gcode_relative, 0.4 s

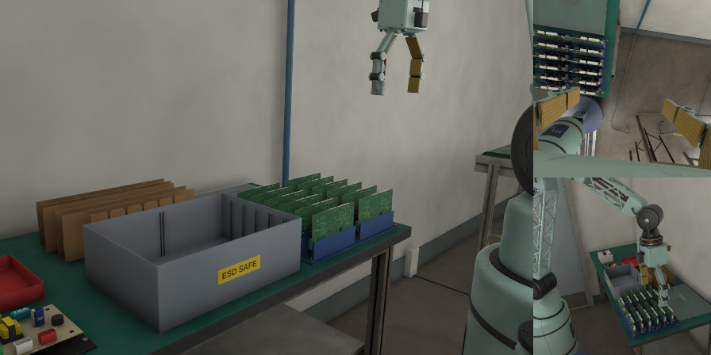R 548 -400 1081, 0 0 -100, 0 -100 0, 176. Base. Camera -102 757 1160, 68 -70 -24, -71 -70 2

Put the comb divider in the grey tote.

G91 G1 X9.1 Y24.5 Z-5.7 A0.0 B0.0 C-3.5 S135.9
